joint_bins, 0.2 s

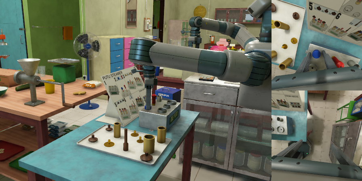R joints 124 60 -104 113 -68 98 -128, 505 -353 320, 0 0 -100, 0 -100 0, 128. L joints 101 32 -107 106 -85 77 -77, 581 137 118, 0 1 -100, 51 -86 -1, 50. Torso joints 637. Base. Camera -25 1260 550, 50 -82 -26, -85 -53 2

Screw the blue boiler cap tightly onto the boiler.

128 128 128 128 128 128 128 255 129 128 127 127 130 127 205 99 128 128 128 128
